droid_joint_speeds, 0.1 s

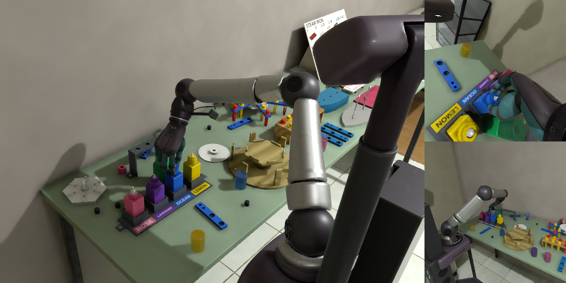R joints 45 51 57 78 -6 80 -102, 532 -10 112, -1 0 -100, -30 95 0, 23, tips 14 27 124, 24 64 126, 6 65 125, -9 40 63, -21 39 57. Torso joints 604. Base. Camera -188 667 880, 54 -63 -56, -74 -67 5

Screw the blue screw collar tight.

[0.32, -0.57, -0.14, 0.77, 0.47, -1.30, 1.00, 0.92, 0.000, 0.000, 0.000, 0.000, 0.000, 0.000, 0.000, 0.000, 0.000, 0.000, 0.000, 0.000, 0.000, 0.000, 0.000, 0.000, 0.000, 0.000, 0.00]
